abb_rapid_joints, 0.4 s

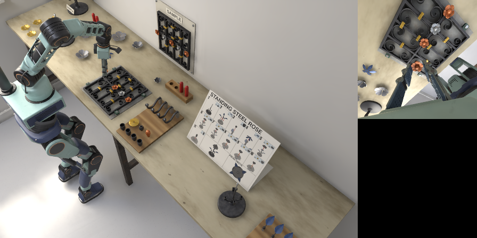R joints 66 36 68 121 -35 56 61, 391 -53 134, -10 9 -99, -63 -78 0, 34. Torso joints 399. Base. Camera -241 -1330 1468, 41 44 -80, 73 -69 0
MoveAbsJ [65.9,36.3,67.6,121.4,-34.9,55.5,61.2], vmax, fine, tool0;
g_MoveTo 34.3;
Set_torso [398.8];
Set_base [0.0,0.0,0.0];

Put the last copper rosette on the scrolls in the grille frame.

MoveAbsJ [66.1,36.3,67.7,121.4,-34.8,55.5,61.1], vmax, fine, tool0;
g_MoveTo 24.7;
Set_base [49.2,56.2,-0.1];
